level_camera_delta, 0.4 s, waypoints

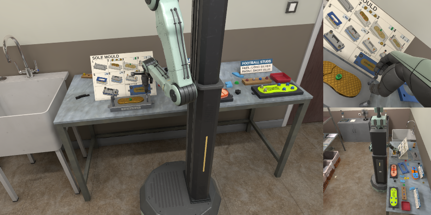R -131 726 1291, -6 100 8, -11 -8 99, 42, tips 20 26 148, 31 87 149, 8 87 150, -13 48 80. Base. Camera 825, -2 57 82, 100 4 0

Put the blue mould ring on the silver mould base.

R500469500500500500501t500500500i500500500m500501499r500501500 B500500500
